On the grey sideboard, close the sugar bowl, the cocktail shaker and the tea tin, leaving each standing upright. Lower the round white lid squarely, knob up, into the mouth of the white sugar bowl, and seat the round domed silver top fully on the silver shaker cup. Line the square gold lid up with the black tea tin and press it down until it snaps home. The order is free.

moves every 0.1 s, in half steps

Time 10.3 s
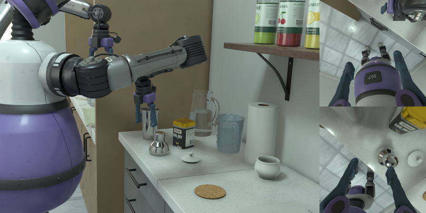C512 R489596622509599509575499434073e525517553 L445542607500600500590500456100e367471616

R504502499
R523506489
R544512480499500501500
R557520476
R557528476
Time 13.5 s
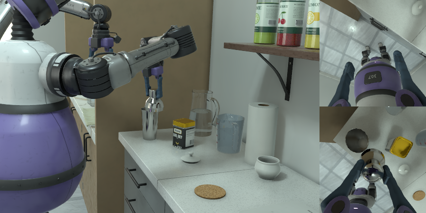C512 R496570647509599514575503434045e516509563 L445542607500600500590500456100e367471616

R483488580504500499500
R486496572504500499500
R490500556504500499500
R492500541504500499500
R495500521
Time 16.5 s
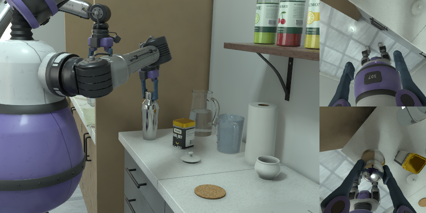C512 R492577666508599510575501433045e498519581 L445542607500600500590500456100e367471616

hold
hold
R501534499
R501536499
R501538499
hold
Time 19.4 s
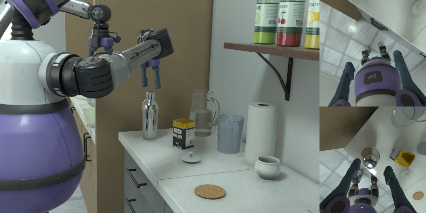C512 R494562663509599510575501433062e500511578 L445542607500600500590500456100e367471616

R544480427497500503500
R551516418497500503500
R548540418496500504500
R547554422494500503500
R545558423494500503500
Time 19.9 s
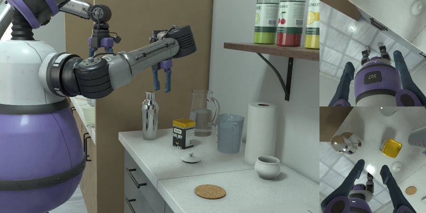C512 R507566642506599508575501433043e519509559 L445542607500600500590500456100e367471616

R544560424
R544560424497500503500
R544560424496500504500e538522433
R544560427494500503500e531520437
R543562426494500503500e528524437
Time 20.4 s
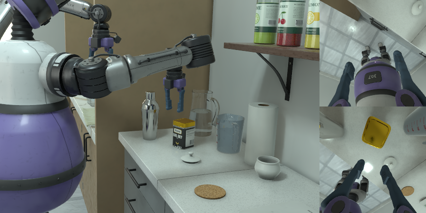C512 R519582621504600505575500433043e531516541 L445542607500600500590500456100e367471616

R543562426
R544562427497500503500
R542562429496498504500
R537560437
R531556448497500500500
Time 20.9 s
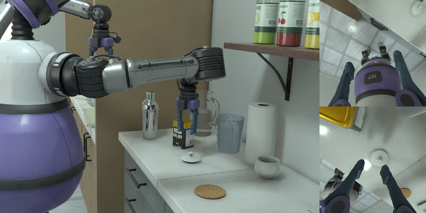C512 R530598603501600502575501434043e537524523 L445542607500600500590500456100e367471616

R521550464
R513540479499500501500
R506522492
R500508497
hold
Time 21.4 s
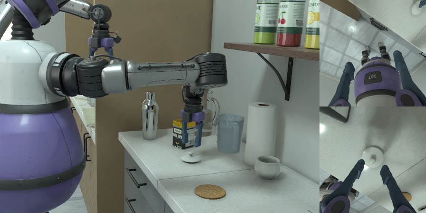C512 R534608596500600501575500434043e537528520 L446542607500600500590500456100e367471616

hold
R501524501
R501550501497500500500
R500554500e498512521
R500540500e498506516
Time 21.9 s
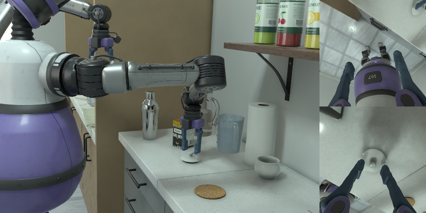C512 R534615596500600499575499434043e537530523 L445542607500600500590500456100e367471616

R499520501
hold
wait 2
R501500499500500500460
R500500500500500500460
R500500500500500500460
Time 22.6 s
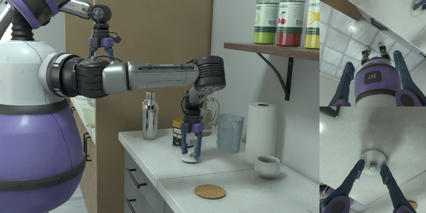C512 R534619596500600499575499434042e537530524 L445542607500600500590500456100e367471616

hold
R500500500500500500476
hold
R502486493
R507460479500502500500
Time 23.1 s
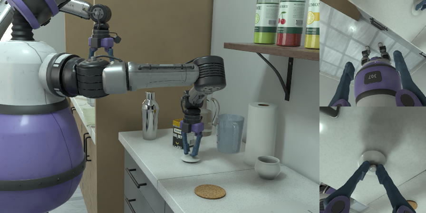C512 R534618596500600499575499434018e537530523 L445542607500600500590500456100e367471616

R514446456500504500500
R523452431500510500500
R530466416500514500500
R530476410499514501500
R533480410499512501500
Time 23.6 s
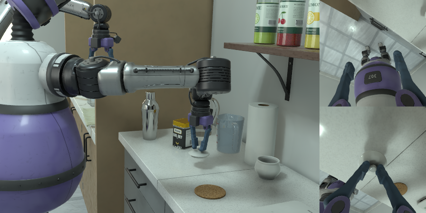C512 R540608579500600500569500428018e537530500 L445542607500600500590500456100e367471616

R539482410500514500500
R548482418500514500500
R562480429497514500500
R576480446497514500500
R587480464500514500500
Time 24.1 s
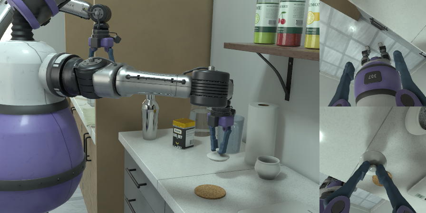C512 R556602556499600500558500419018e532534481 L445542607500600500590500456100e367471616

R594480482500514500500
R596480499499512499500
R595482512499512499500e517478558
R594484517499514499500e520474570
R592486520500514497500e517480572
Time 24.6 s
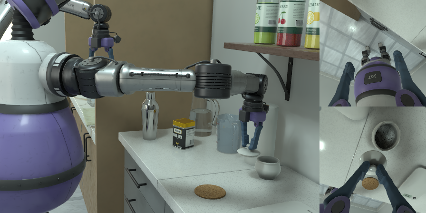C512 R582596556498600499547500412018e535530493 L445542607500600500590500456100e367471616

R582492519500512497500e513484574
R565500515500508497500
R546510514500506497500
R527514508499506499500
R511508503
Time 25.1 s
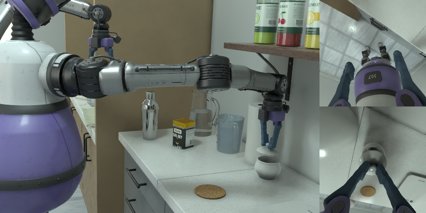C512 R597597559499600499540500408018e538529509 L445542607500600500590500456100e367471616

R501502501501500499500
hold
hold
R503514500
R503528500
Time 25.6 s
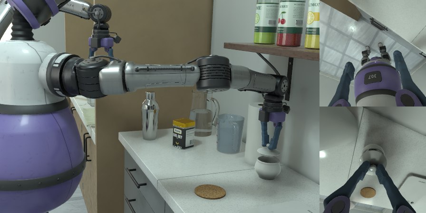C512 R598599559500600500540500408018e538529509 L445542607500600500590500456100e367471616

R501526501
R500516500
R500510500
R500510500
R499510501
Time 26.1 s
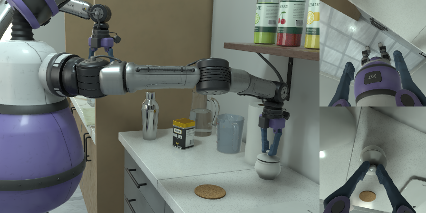C512 R598603559500600500540500408018e538531510 L445542607500600500590500456100e367471616

R500508500
R500504500
hold
hold
hold
R500500500501498501517
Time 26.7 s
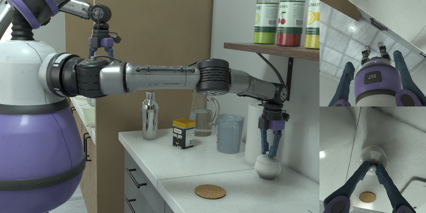C512 R598605560500600500540500408018e538531511 L445542607500600500590500456100e367471616

hold
R500500500500500500500
hold
R492488497
R478464491
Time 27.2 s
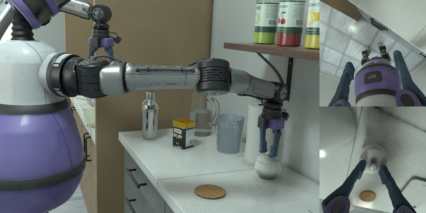C512 R598604559500600500540500408035e538531509 L446542607500600500590500456100e367471616

R455454485
R431464477
R417476471
R411484471
R410488470
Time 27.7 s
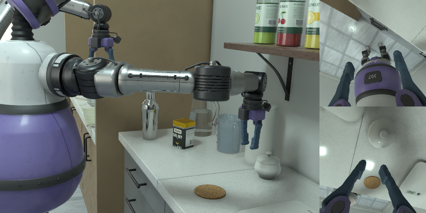C512 R576595552500600500540500408035e534531487 L445542607500600500590500456100e367471616

R410490470
R416490473
R424494476
R437494480
R451496483
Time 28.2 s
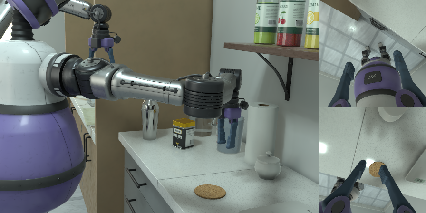C512 R556592546500600500540500408035e527538472 L445542607500600500590500456100e367471616

R466498488
hold
hold
hold
R500500500
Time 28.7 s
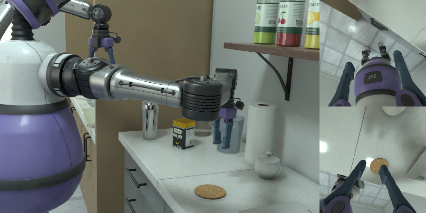C512 R553592545500600500540500408035e526539469 L445542607500600500590500456100e367471616

hold
hold
hold
hold
hold
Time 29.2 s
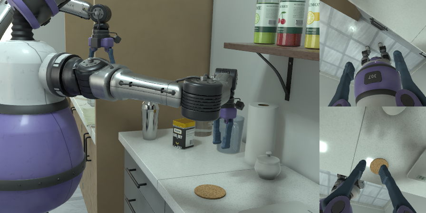C512 R553592545499600500540500408035e526538469 L445542607500600500590500456100e367471616

hold
hold
hold
hold
hold
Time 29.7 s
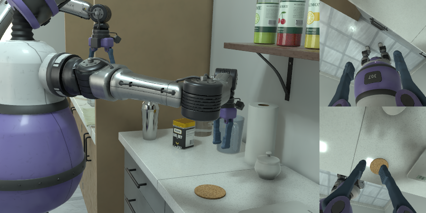C512 R553592545499600500540500408035e526538469 L445542607500600500590500456100e367471616

done
